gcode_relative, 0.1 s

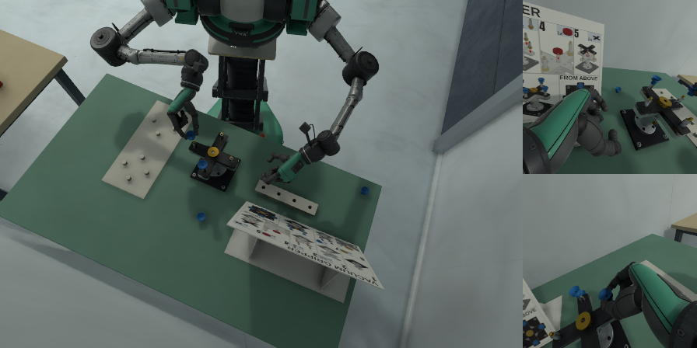R 533 -132 192, 69 39 -61, 49 -87 1, 8, tips 16 31 124, 16 62 125, 7 45 63, -10 43 56, -22 42 51. L 602 110 125, -25 -73 -64, -95 33 0, 24, tips 16 -20 107, 17 -74 107, 7 -44 74, -9 -40 66, -21 -39 59. Base. Camera 983 50 1004, -38 5 -92, -4 100 8

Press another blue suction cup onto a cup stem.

T1 G91 G1 X0.4 Y0.7 Z-0.5 A0.4 B-0.6 C0.0 S0.0
